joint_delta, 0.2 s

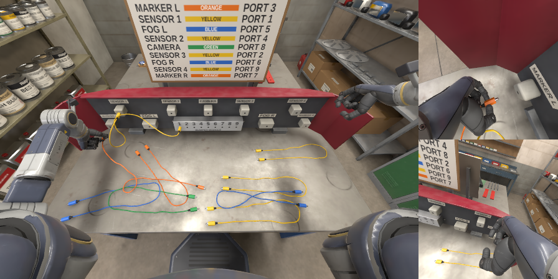R joints 77 71 -46 84 79 -90 13, 487 -437 1100, 6 37 -93, 99 -16 0, 14, tips 17 26 106, 17 68 107, 6 43 74, -10 41 65, -21 40 59. L joints 68 60 -66 67 -134 81 -84, 542 499 876, 38 -44 -81, 6 -86 50, 2, tips 19 -34 106, 19 -57 108, 6 -45 62, -10 -43 55, -22 -42 50. Torso joints 581. Base. Head 0 52. Camera 108 0 1435, 61 0 -79, 0 -100 0

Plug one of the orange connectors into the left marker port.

R500500500500500500500501t500500500i500500500m500501499r500500499l500500499 L464519506446518480465498t500492496i501509495m500500500r500500500l500500499 B500500500 E499500
